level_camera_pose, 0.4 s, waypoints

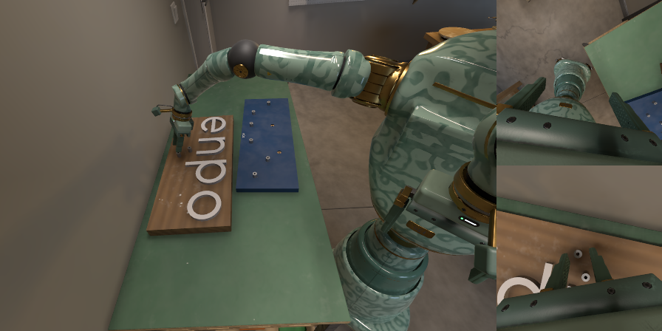R -310 611 697, -34 92 -19, -45 2 89, 35. L 251 364 161, 0 100 0, -75 0 66, 110. Base. Camera 698, -4 73 69, 100 6 0
R422653424466592481455502589035 L563591290500600500425500566110 B500500500

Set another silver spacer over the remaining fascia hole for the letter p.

R422659423466592481455501589035
